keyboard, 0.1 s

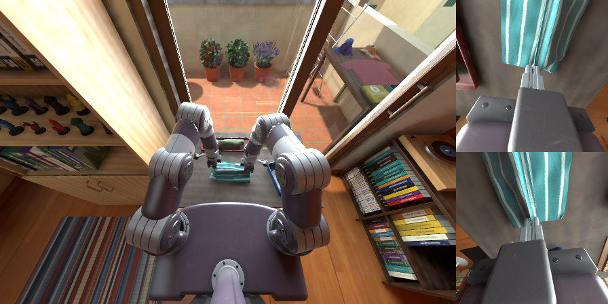R 115 833 396, 0 100 0, 8 0 100, 3. L -83 826 424, 1 100 1, -9 1 -100, 2. Base. Head 0 57. Camera 895, 0 84 54, 100 0 0

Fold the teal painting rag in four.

R> d1 f3 w3 L> d1 f5 w4
